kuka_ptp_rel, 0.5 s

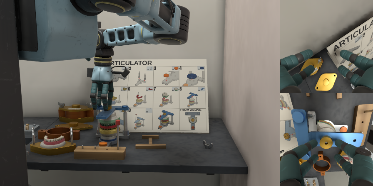R joints 73 -5 -96 82 75 -81 -124, 355 129 137, -3 4 -100, -84 -55 0, 36, tips 19 -26 131, 19 26 131, -19 26 131, -19 -26 131. L joints 81 78 -87 126 -130 68 -33, 512 320 270, 60 12 -79, 5 -99 -11, 49, tips 18 33 116, 19 -33 116, -19 -32 116, -19 32 116. Torso joints 843. Base. Camera -428 -743 398, 73 65 -19, 66 -75 -1

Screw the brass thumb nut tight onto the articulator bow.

R: PTP_REL {A1 2.82, A2 0.29, A3 -2.80, A4 1.12, A5 3.54, A6 1.45, A7 -25.48}
R: GRIP(36.0)
L: GRIP(49.3)
